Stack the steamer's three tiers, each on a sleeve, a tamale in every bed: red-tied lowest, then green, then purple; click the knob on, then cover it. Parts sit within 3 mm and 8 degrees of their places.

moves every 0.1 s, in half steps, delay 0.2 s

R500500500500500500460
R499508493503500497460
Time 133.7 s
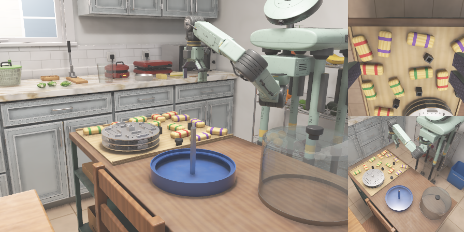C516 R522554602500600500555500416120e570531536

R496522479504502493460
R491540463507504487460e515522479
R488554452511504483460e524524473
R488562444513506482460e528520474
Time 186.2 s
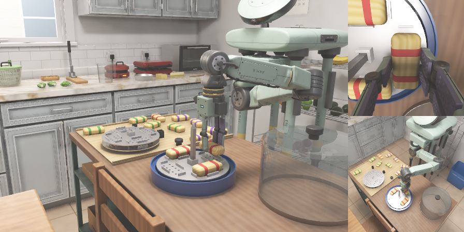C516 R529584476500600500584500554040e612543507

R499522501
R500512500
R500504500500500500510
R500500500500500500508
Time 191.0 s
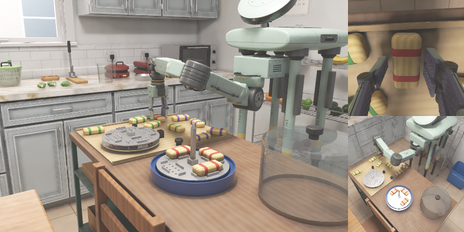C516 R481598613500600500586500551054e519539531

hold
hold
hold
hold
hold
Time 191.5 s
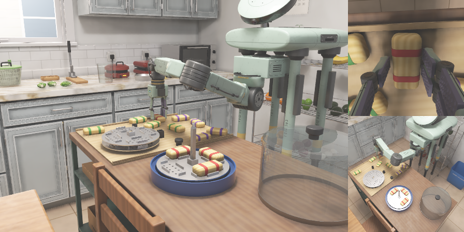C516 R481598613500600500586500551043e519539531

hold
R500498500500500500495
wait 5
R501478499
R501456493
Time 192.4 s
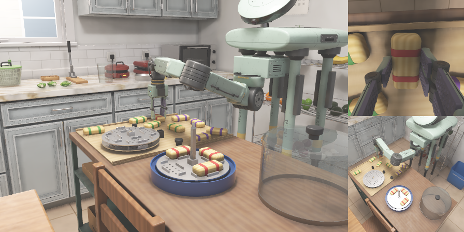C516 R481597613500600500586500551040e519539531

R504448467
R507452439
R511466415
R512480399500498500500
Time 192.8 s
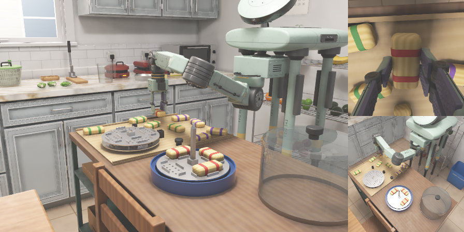C516 R481590610500600500586500551040e522536529

R513486392
R513488392
R512488394
R512488391
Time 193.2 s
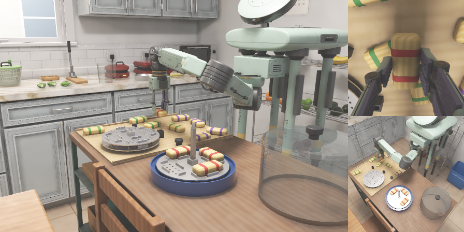C516 R484584589499600501586500551040e537538517

R512488391
R512486391e575504472
R513486392499498499500e576488482
R512486394e568494485
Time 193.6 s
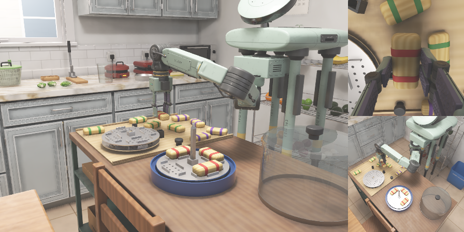C516 R487582563500600501586500551040e553542507

R510486392
R512488391e558494492
R515488391e559480499
R515486391499498501500e548488500
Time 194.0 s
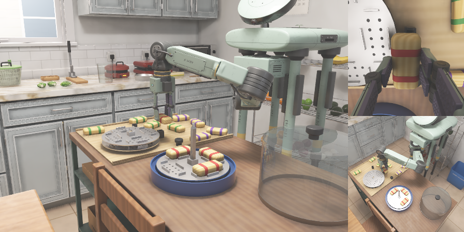C516 R490579540500600501585499552040e567542503

R512486394
R510488390
R512486391
R512486391
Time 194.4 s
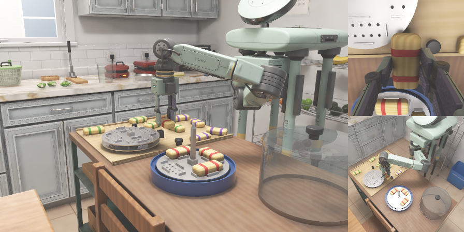C516 R493576516500600501585500553040e578541503

R513488392499498499500e511476508
R512488394e504470510
R510484395
R509488394
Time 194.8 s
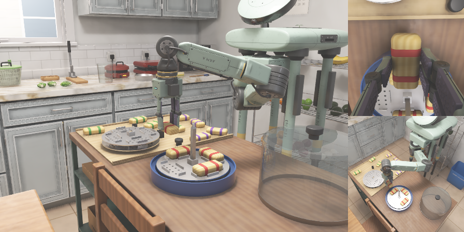C516 R496573492500600501585499553040e581540503

R510492392
R510500395497498500500
R509526411
R505554432
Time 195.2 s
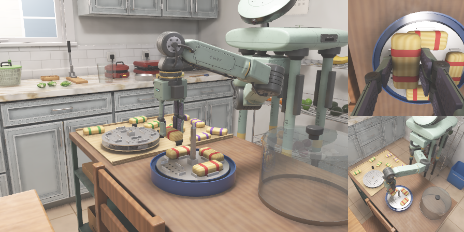C516 R498571472500600502585499553040e577539503

R501562462
R498554487
R497530500
hold
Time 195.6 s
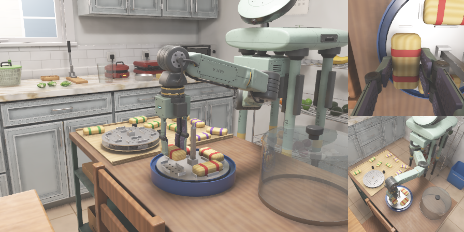C516 R500581457500600501584499554040e574544502

hold
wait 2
R501514501
R501526501
R501530501
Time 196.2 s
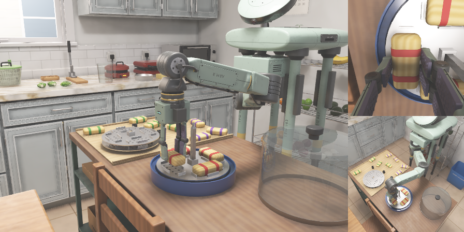C516 R499584457500600500584500554040e574546501

R499524501
R500514500
R500504500500500500510
R500500500500500500508
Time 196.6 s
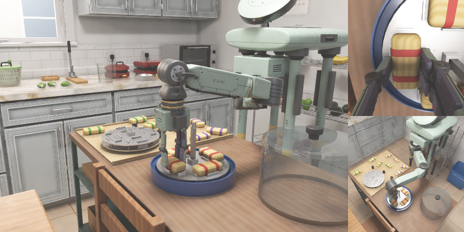C516 R499589457500600500584500554040e576548501

hold
hold
hold
hold
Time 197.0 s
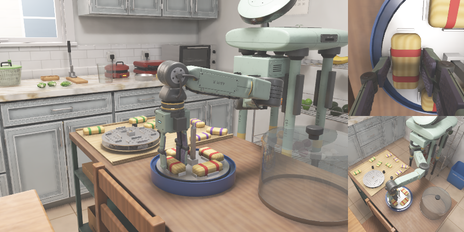C516 R499590457500600500584500554048e576549500

R500478500
R494456503500498500500
R472450517501490501500
R451462533501482501485
R451480553501474501500
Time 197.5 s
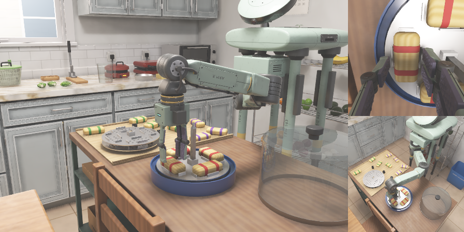C516 R498584458500600500583500556048e575546501

R462494570503468503500
R478502579503464503500
R491504581503464503500
R496504581504462504500
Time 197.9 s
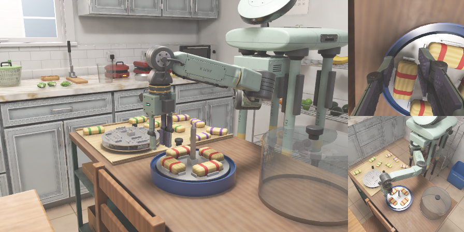C516 R489580470498600502570500571033e570543503

R499502581504462504500
R501502582504464504500
R499502583503464506500
R499504581503464506500
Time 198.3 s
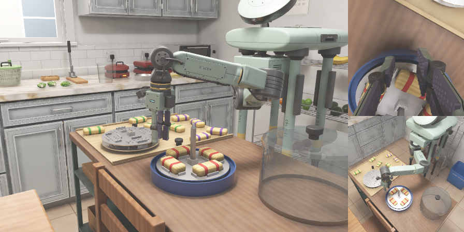C516 R488581485495600502551500586033e577542502

R499504581503462503500
R498502582503462503500
R498502579503464506500
R499502578503464506500e506488506
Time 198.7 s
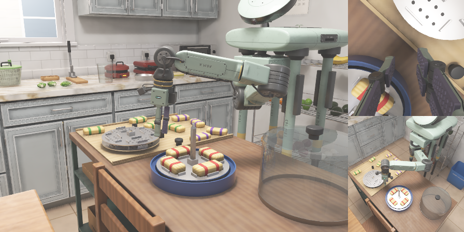C516 R488582506491600501522501598033e582540503

R499504581501464504500e496504499
R499502583501464504500e489502500
R498504582501462504500e482502499
R498502579501462504500e476504499
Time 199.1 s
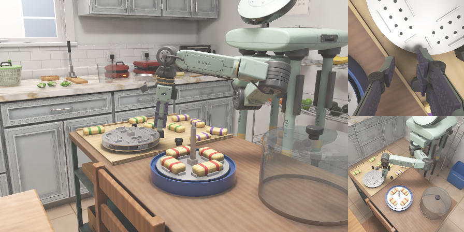C516 R488582523487599499495501600033e583537504

R498502579500464503500e472494503
R499504581500464503500e463498503
R499506575499466504500e460498503
R499520552500476503500e470502502
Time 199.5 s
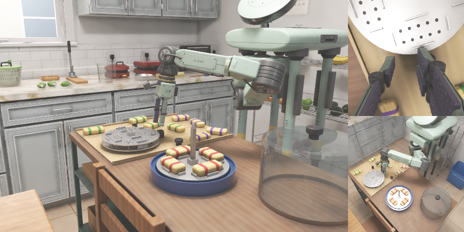C516 R487583540485599495468501595033e578537504

R499530530501486501500
R500524514
hold
R501500499500500500500
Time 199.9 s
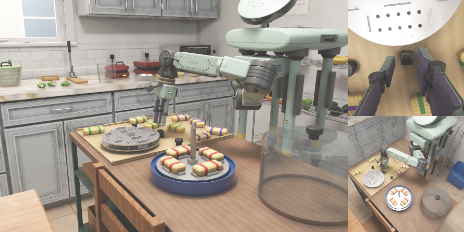C516 R487587551484598492454500589033e571537505

hold
R499500499
hold
R500510500
R500528500500502500500
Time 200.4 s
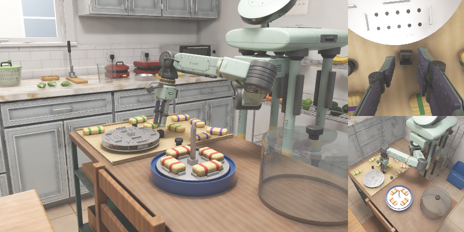C516 R487588551484598492454500589033e571537505

R500538500500504500500
R499540501
R500528500
R500512500
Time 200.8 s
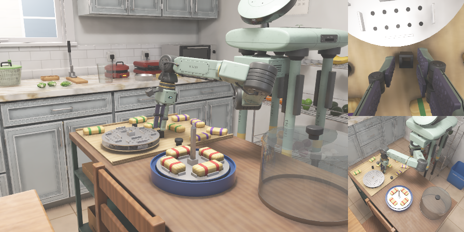C516 R487593551484598492455500589033e571539504

hold
hold
R500500500500500500482
hold
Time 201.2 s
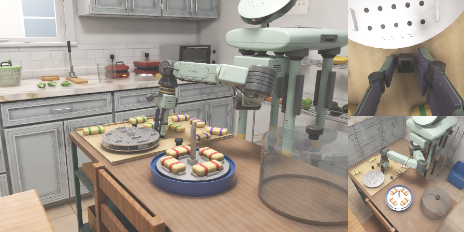C516 R487596551484598492455500589033e571540504

hold
hold
hold
hold
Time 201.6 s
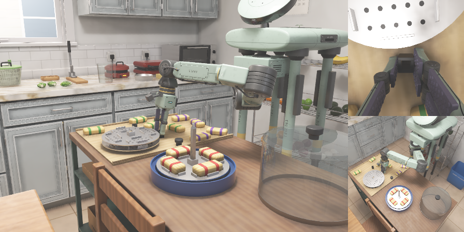C516 R487596551484598492455500589022e571540504

hold
R500500500500500500504
hold
hold
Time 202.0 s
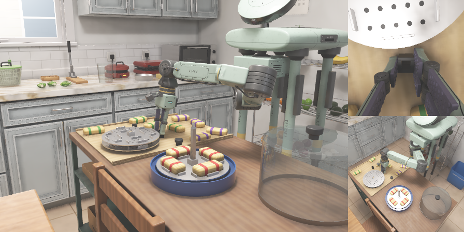C516 R487596551484598492455500589022e571540504

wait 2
R500478500
R500456497
R504444487
R511438474500498500500
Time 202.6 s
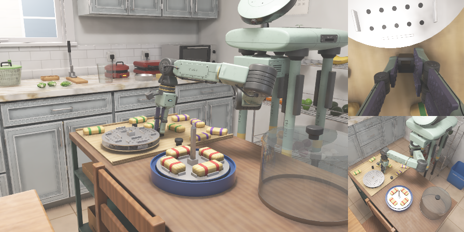C516 R487593551484598492455500589022e571540504

R519442452
R526448430500498500500
R530456418500496500500
R533460412
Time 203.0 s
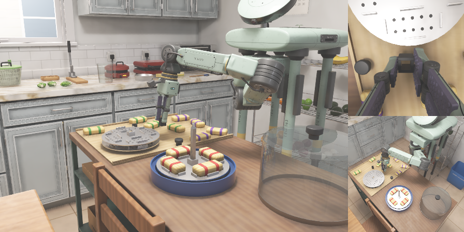C516 R490581543484598492454500589022e576536505

R535462411499496499500
R533464412499496499500
R535462411499496499500e538508501
R536462409
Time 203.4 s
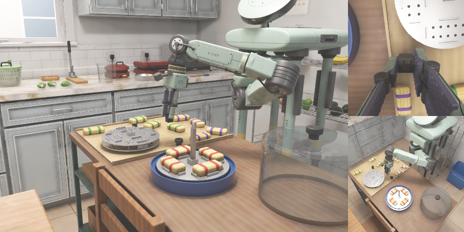C516 R497572524484598492452499588022e589537504

R533464412500496500500
R533462409
R535462411499496499500
R535462411497496500500
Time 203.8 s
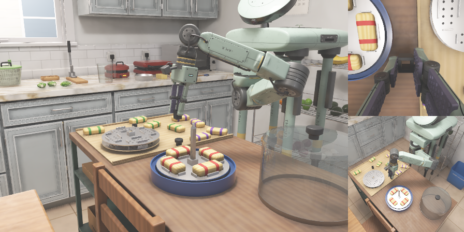C516 R505564505485599492450499587022e596539505

R535462411497496500500
R533462409
R533464412499496499500
R530470418
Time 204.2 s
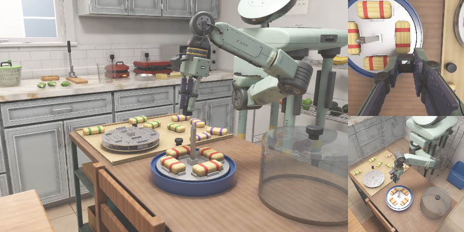C516 R512555485485598492448499585022e600538506

R522492440
R510516467497498500500
R503518486
hold
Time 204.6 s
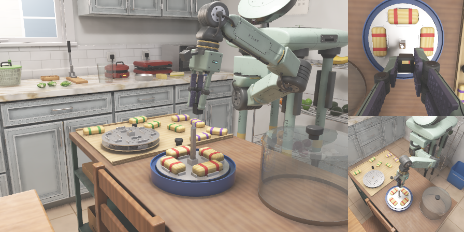C516 R518551470485599491446500584022e599536506

hold
hold
R487508493
R476516487
R482522490500502500500
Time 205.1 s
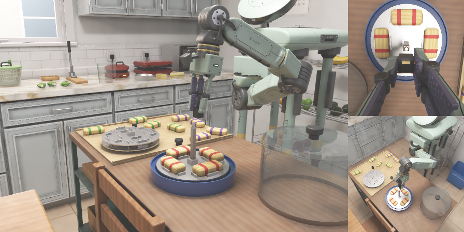C516 R518553469485598490446500584022e600537506

R491524494
R499524499
R500526500
R500536500
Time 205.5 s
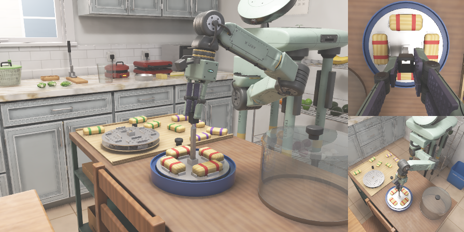C516 R515557467485598490447500585022e597539505

R500546500e514516497
R500558500e521510501
R500570500e521518498
R500574500
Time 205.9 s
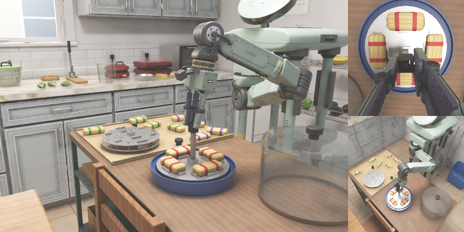C516 R515565467485598490447500584022e600542504

R500568500
R500550500
R500530500
R501514501
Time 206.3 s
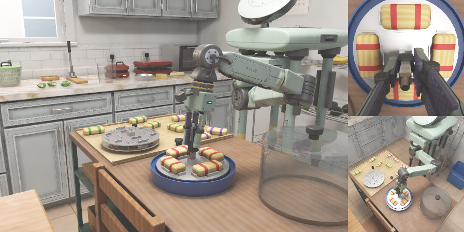C516 R515578467485598490447500585022e604548503

R500504500500500500511
hold
hold
hold
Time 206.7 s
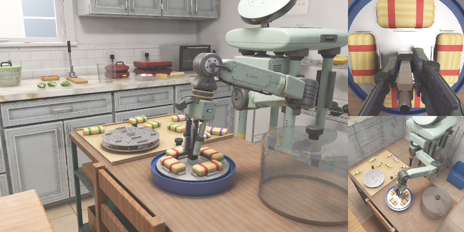C516 R515584467485598490447500584022e605550503

hold
hold
R500474500
R500446500
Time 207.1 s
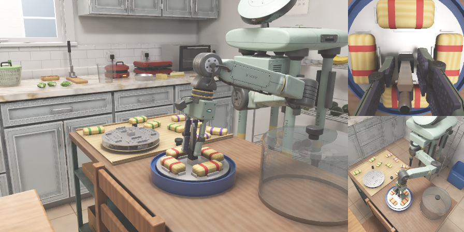C516 R515584467485598490447500585033e605550503

R501420501
R500408503
R492400509
R482406521
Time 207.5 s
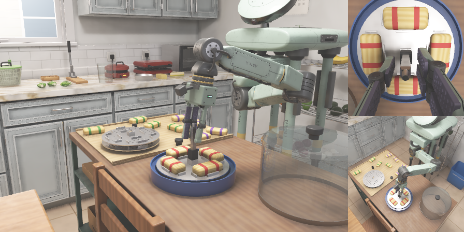C516 R515571467485598490447500585033e603545504

R464432543500500503500
R445468564497498506503
R434502576496498504500
R433526577496500504500
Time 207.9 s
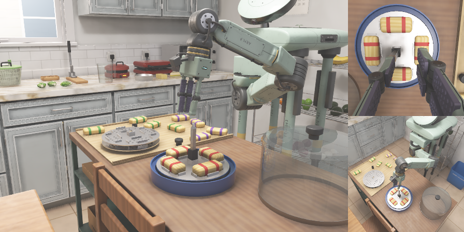C516 R509554474484598490446499584033e597534507

R436540577499500504500
R434544578499500504500
R436540577497500506500
R434540578497500506500
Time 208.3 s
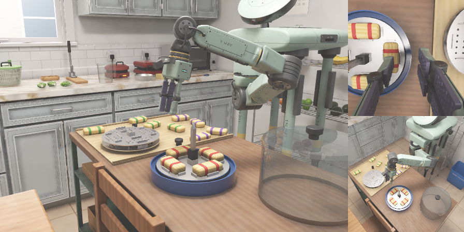C516 R495560491481597487446500584036e591533506

R434542578497500506500e452508495
R434542576497500506500e445514493
R434542578500500506500e435532489
R434540578500500506500e428532494
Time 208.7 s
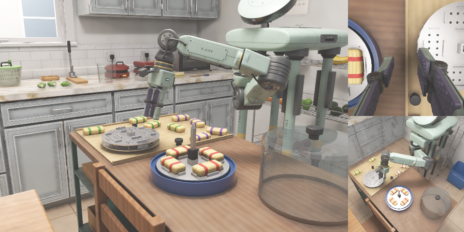C516 R483568505478596485445501584036e582534505

R436540577497500506500e429516503
R440538573497500506500
R450532560499500504500
R465522541499500504500
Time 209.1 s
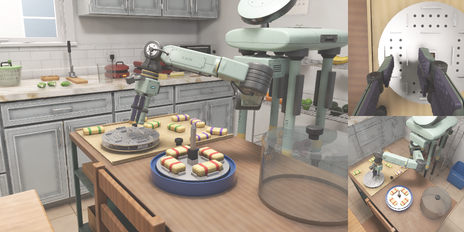C516 R467578524474595483445500584036e568539505

R482510521
hold
hold
hold
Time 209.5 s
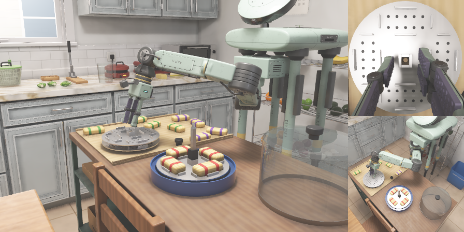C516 R460582532472594482445500584036e559539507

hold
hold
R500516500
R499532499
R499536499
